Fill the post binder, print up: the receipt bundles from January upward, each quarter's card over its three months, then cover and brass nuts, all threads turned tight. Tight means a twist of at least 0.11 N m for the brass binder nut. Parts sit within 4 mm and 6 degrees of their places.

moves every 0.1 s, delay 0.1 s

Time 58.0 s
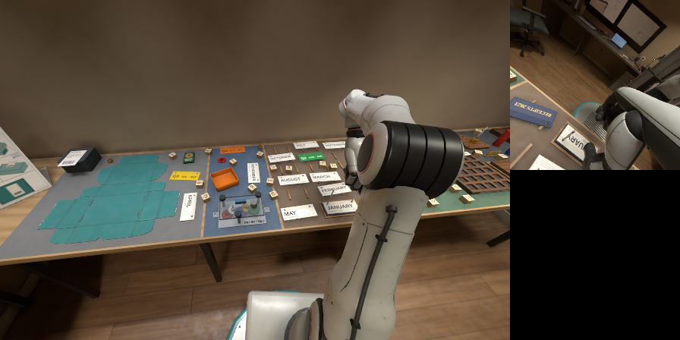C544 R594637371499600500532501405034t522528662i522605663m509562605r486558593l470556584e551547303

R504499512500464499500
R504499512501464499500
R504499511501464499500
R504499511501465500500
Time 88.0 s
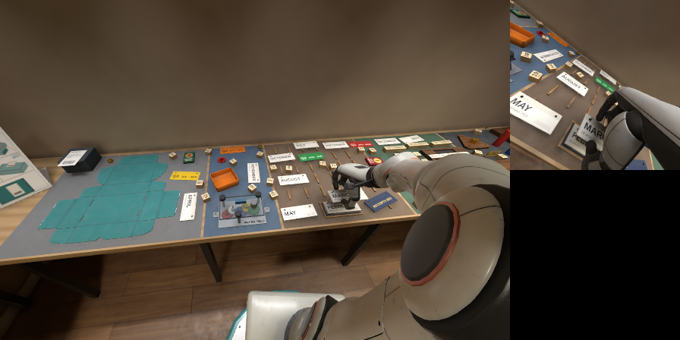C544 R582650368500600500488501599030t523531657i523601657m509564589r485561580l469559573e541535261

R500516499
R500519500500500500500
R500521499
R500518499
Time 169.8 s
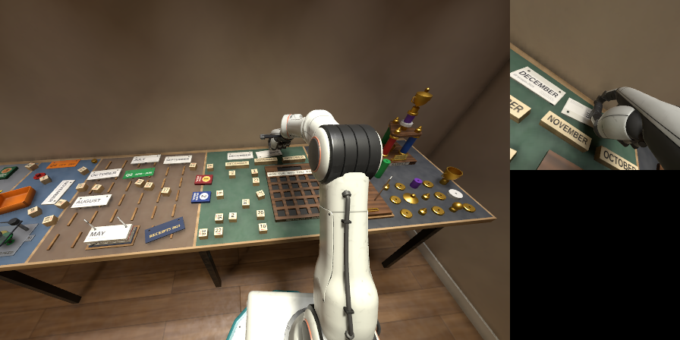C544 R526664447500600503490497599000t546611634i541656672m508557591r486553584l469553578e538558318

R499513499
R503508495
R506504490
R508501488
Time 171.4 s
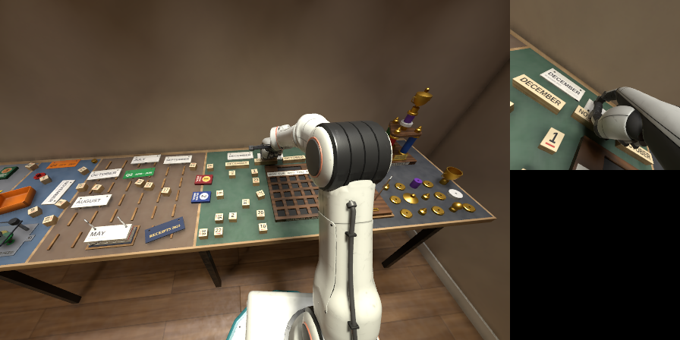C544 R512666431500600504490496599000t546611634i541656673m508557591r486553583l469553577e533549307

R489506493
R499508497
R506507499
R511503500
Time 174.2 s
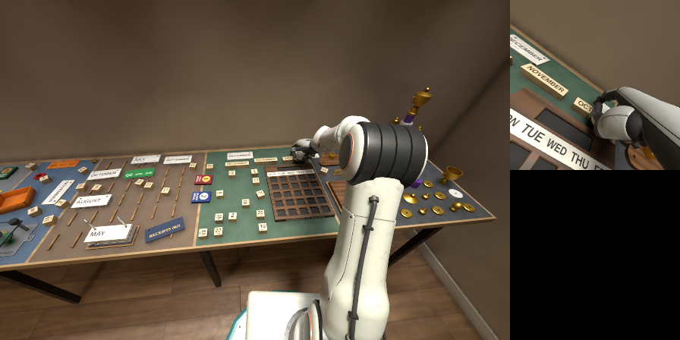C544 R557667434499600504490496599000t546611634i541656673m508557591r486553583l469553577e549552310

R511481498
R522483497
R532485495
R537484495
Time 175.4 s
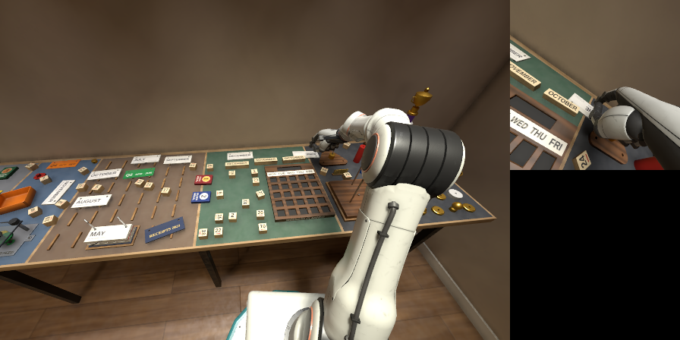C544 R580653431500600503490497599000t546611634i541656673m508557591r486553583l469553577e556550306

hold
R499499499
hold
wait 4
R504508494
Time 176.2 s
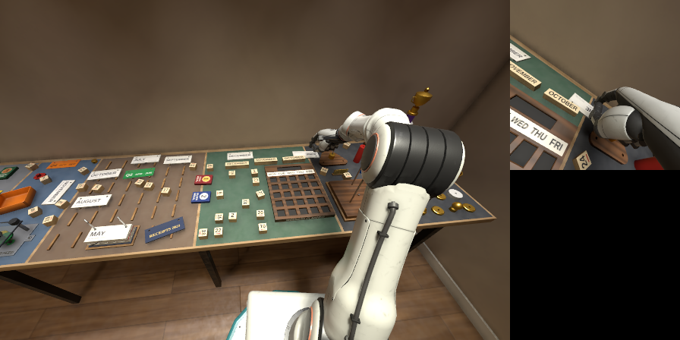C544 R579653431500600503490497599000t546611634i541656673m508557591r486553583l469553577e556550306

R509518488
R511524486
R511524486
R507521489
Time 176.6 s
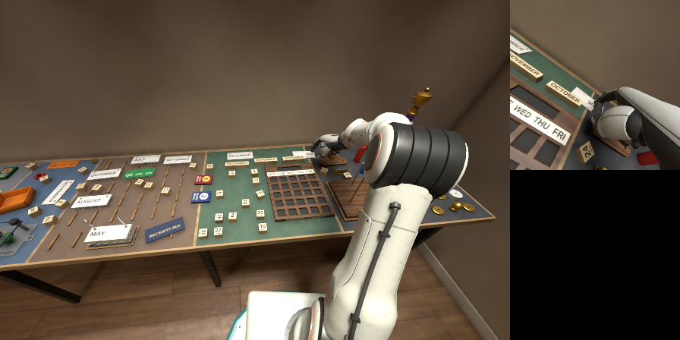C544 R583661427500600503490496599000t546611634i541656673m508557591r486553583l469553577e558551306

R503516495
R501514499
R501510502
R502505505
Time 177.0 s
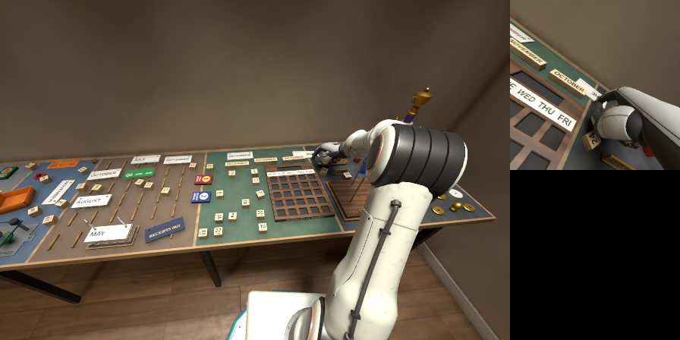C544 R585669425500600503490497599000t546611634i541656673m508557591r486553583l469553577e560552308

R502500508i500501499
R502496507
R501492504
R500486501i500499500
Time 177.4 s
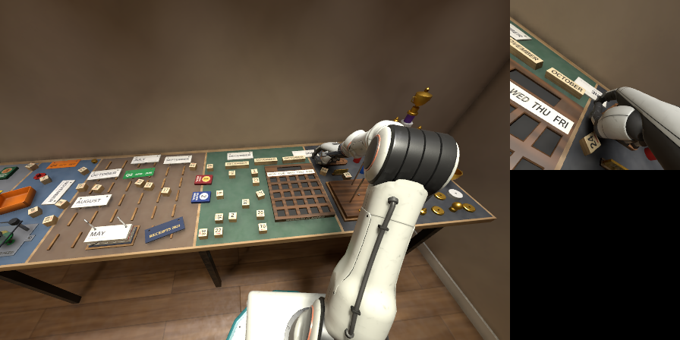C544 R585669428499600503490497599000t546611634i541657672m508557591r486553583l469553577e560554310

R498481499i500499500
R493476500
R489473502
R488475503
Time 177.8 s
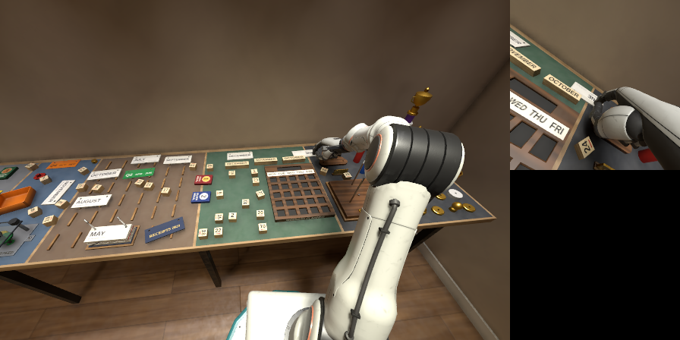C544 R584660429500600504490496599000t546611634i541656672m508557591r486553583l469553577e558551306

R490479502
R495488501
hold
R499500499
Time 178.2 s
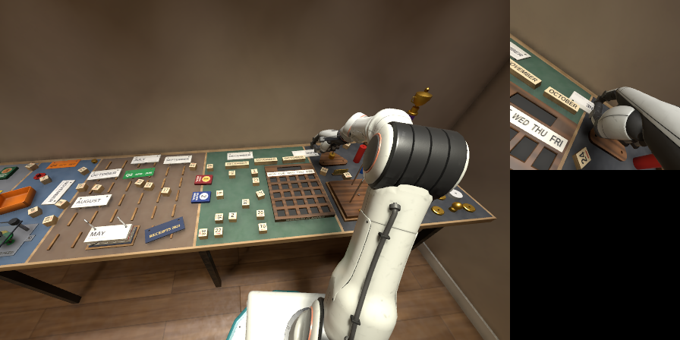C544 R580653430500600504490496599000t546611634i541656672m508557591r486553583l469553577e556549305

hold
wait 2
Rt500498504i499500501
Rt498479522i494498502m500501502r500501501
Rt492438543i488496504m500502507r500501502l501500501
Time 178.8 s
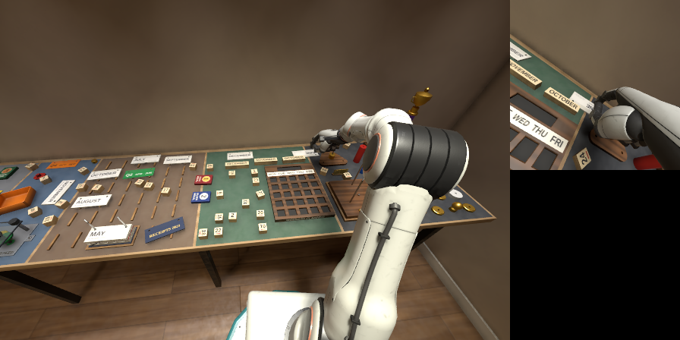C544 R580653430500600503490497599000t546609636i540656672m508557591r486553583l469553577e556549305

Rt484401540i488493504m501503510r500502506l501501504
Rt482407520i489494502m501501508r500501506
Rt483434499i492496501m501503507l501500503
Rt490466494m500503505r500500502l501500502
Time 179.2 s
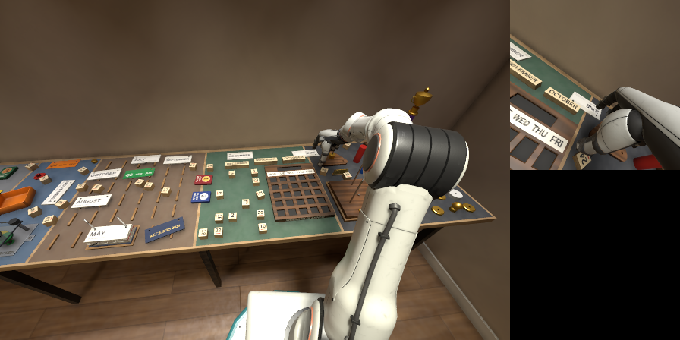C544 R580653430500600503490497599075t529507680i525649676m509559601r486555589l470554581e556549305

Rr500501502
Rl500501502
Rt499506501i500492502r499502503l500501502
R500492500t500513502i500486502l500501502
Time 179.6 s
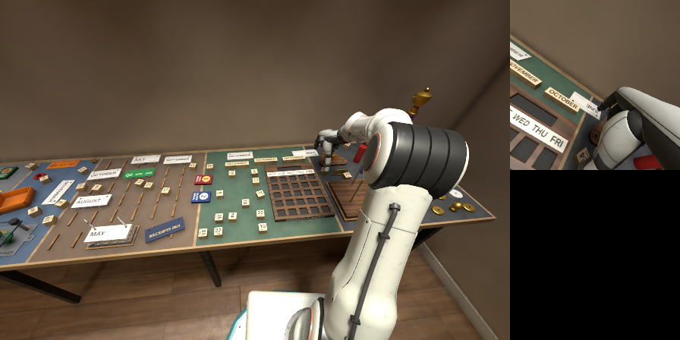C544 R580653430500600503490497599100t522485675i522648676m509562605r486556592l470554583e556549305

R500484502t500516501i500483501
R501480512t500512500i500488500
R503481525499499500500t499510500i499489500
R504489536498498500500t499512500i499488500
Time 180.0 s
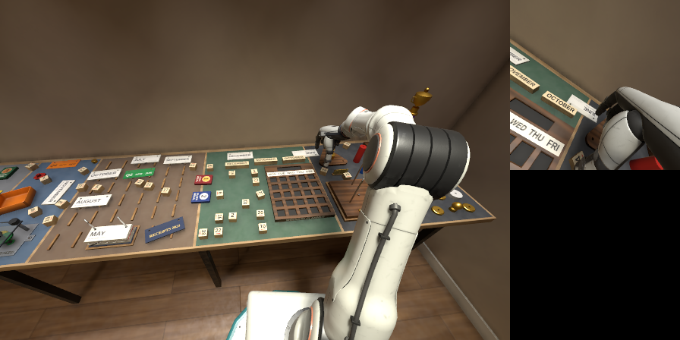C544 R580647434500600503490497599072t522502677i522629678m509562605r486557594l469555585e557551308

R504496542498498500500t500513500i500488500
R504504539499498500500t500511500i500489498
R504508535t500509499i500488489
R502511523501499500500t500509494i500491488
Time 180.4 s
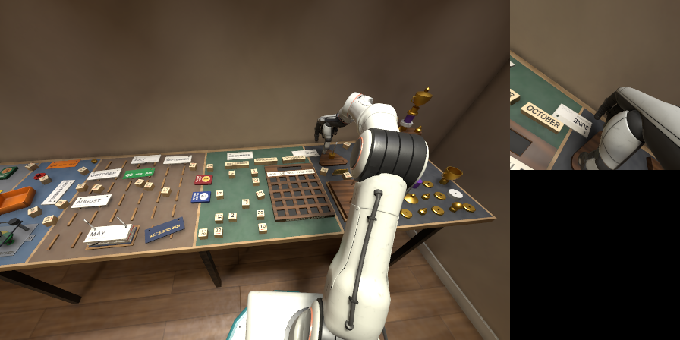C544 R582646450500600499487501599050t521516677i521613677m509562605r486557594l469555585e561565323

R500513512t500510486
R500508504t501506494i500499500
Rt500507505i501491501m500500497r500501497l501501497
R500499499t502504501i503486490m500499500r500500501l501500500
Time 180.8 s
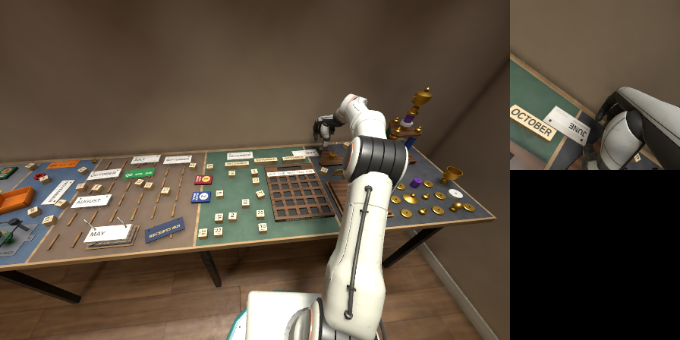C544 R582651455500600500486500599035t522527668i521606667m509562605r486557594l470555585e561569326

Rt502508486i502494489m500500501r500500501
Rt500500485i500506495m500500502
Rt498493496i498511505
Rt498493502
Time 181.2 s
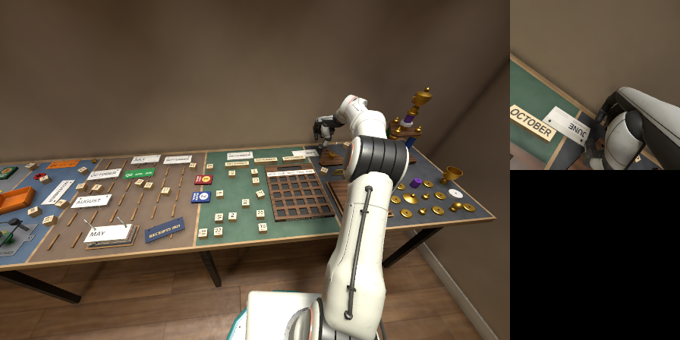C544 R583651456500600500486500599027t523533659i523600659m509562605r486557594l470555585e561569326

hold
hold
R493503500
R484508502
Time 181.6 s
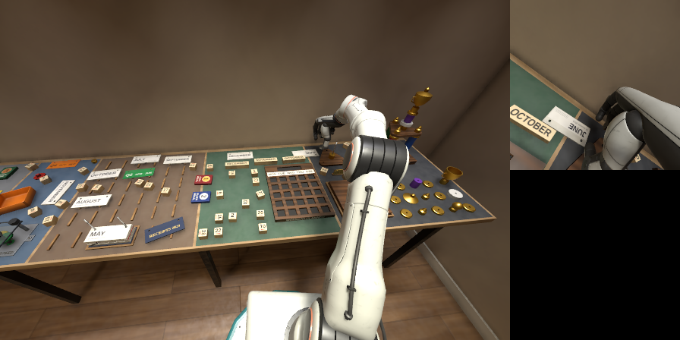C544 R582651456500600500486500599034t522528662i522605663m509562605r486557594l470555585e561569326

R476514503
R473518504500501499500
R475523503
R482525502
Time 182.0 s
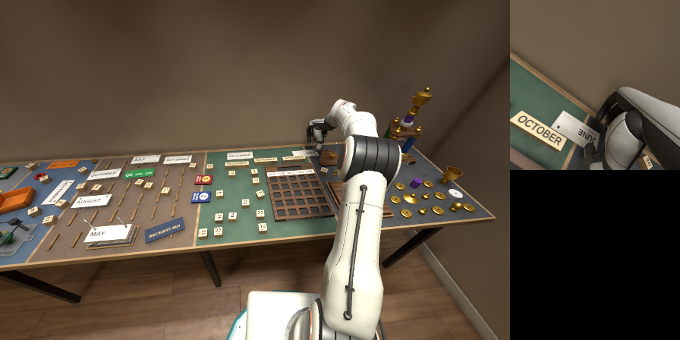C544 R572658457500600500487500599034t522528662i522605663m509562605r486557594l470555585e556569327

R490523500
R496516500
R499507500
R500501499
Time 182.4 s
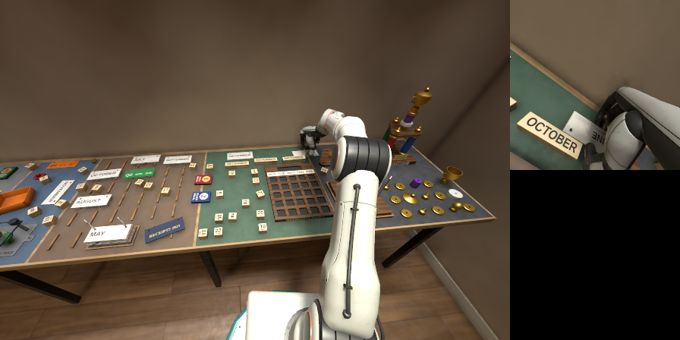C544 R568668458500600500487500599034t522528662i522605663m509562605r486557594l470555585e556571329

hold
hold
hold
R500502499500499500500
R500505499
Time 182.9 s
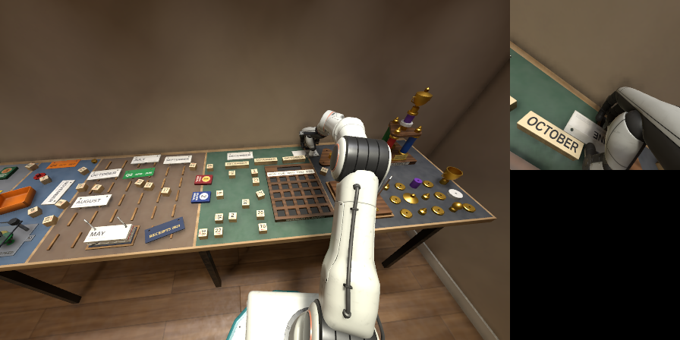C544 R568668458500600500487500599034t522528662i522605663m509562605r486557594l470555585e556571329

R500505499
R500503499t501502497i501498497
R500503499t500503499i500497499m500500499r500500499l500500499
R500503499t501502497i501498497m500499500r500501500
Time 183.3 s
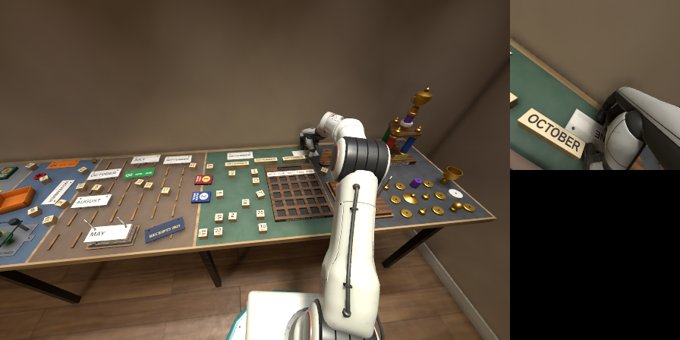C544 R568670458500600500486500599033t522529660i522604662m509562605r486557594l470555585e556572330

R500502499t501504495i501496495m500500501r500500501
R500502498i500501500m500500501r500500501
Rt500501499i500501500
Rt499500503i500498500m500500498r500500499
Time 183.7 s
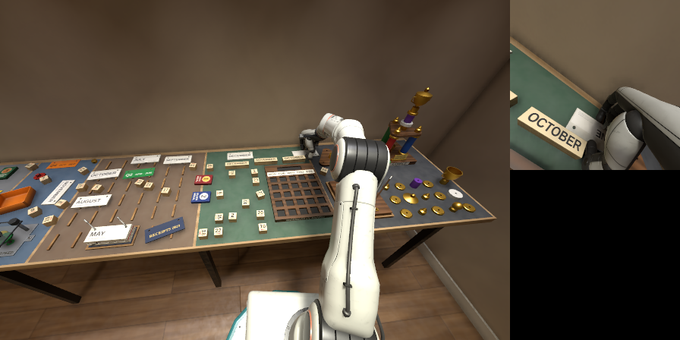C544 R568671458500600500486500599029t523532656i523603659m509562606r486557594l470555584e556572330

Rt499501503i501495498m500500496r500500496l501501497
Rt500503501i501496498m500499495
Rt501503499m500500495r500500496l501501496
R500500499m500500496r500501496l500501497
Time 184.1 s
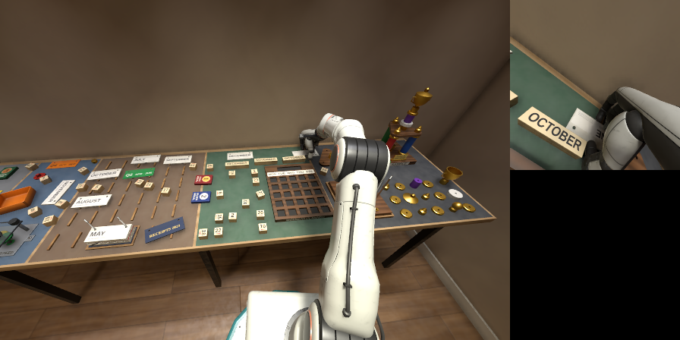C544 R568671458500600500486500599028t523532658i523601659m509561601r486557591l470556581e556572330

Rm500501497
R500499499t500503499r500501497
R500498499
hold
hold
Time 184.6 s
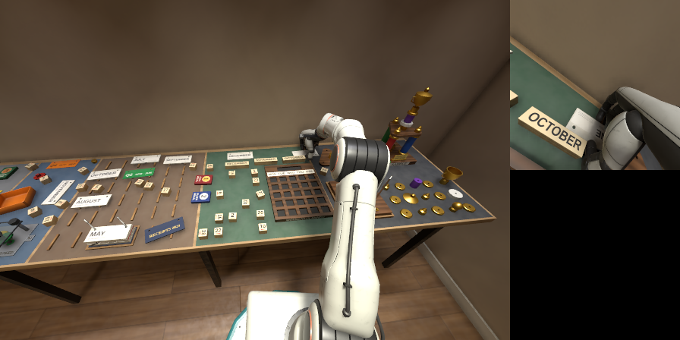C544 R568671458500600500486500599029t523532658i523602658m509562598r486558586l470557579e556572330

R500496500t500505498i500496498m500500498r500501499l500500498
R500494500m500500497r500501498l500501498
R500492499t500506498i500495498m500500496r499501497l500501497
R500490499
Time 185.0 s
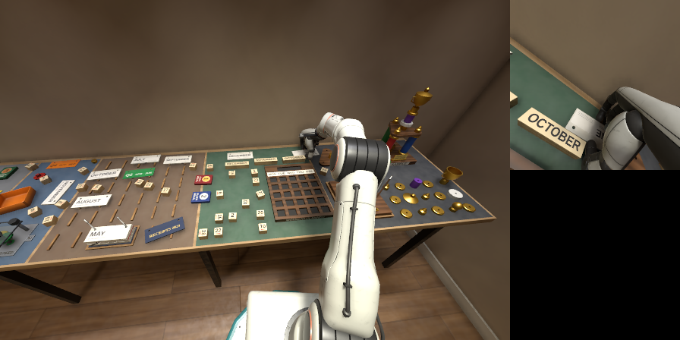C544 R568670458500600500486500599029t523532657i523602658m509562595r486559585l469558577e556572329

R500484499t500507498i501493498m500501497r500501497l501501497
R500477499
R500467499t501508497m500501497r500501497l500501498
R500459498
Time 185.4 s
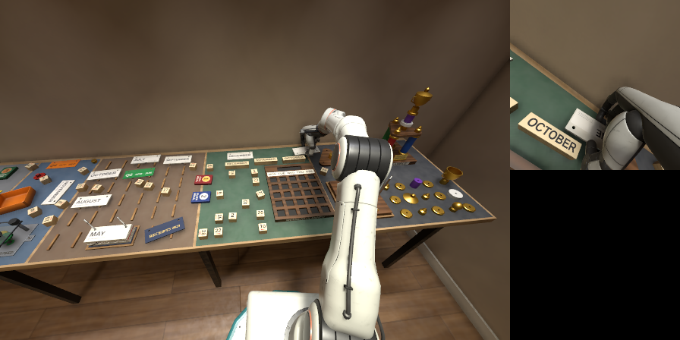C544 R568662457500600500486500599029t523532657i523602658m509563592r486560582l469559574e555569327

R499456492
R497458482
R495468468
R494479457m500500499r500501499l501500499
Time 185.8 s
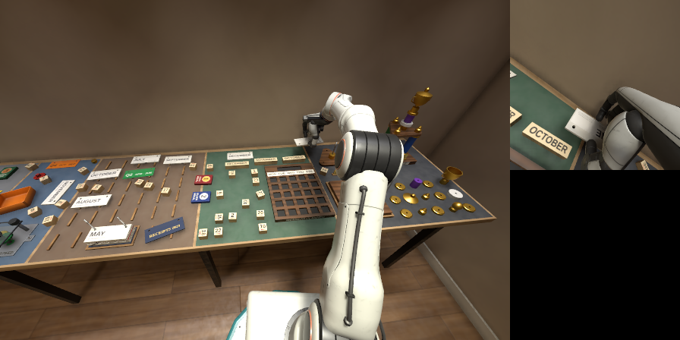C544 R567644452501600501486499599029t524532657i523602658m509564590r486560580l469559573e553558317

R493486454
R493487453
R494489456
R495490460
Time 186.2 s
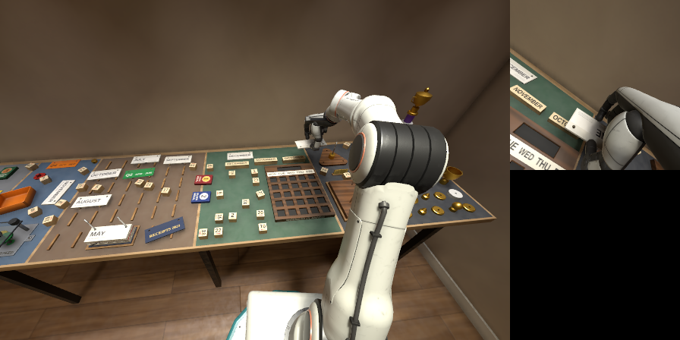C544 R565637433501600501486499599029t524532657i523602658m509564589r486561580l469559572e550546300

R496492469498499501500
R497494479
R499498489
hold
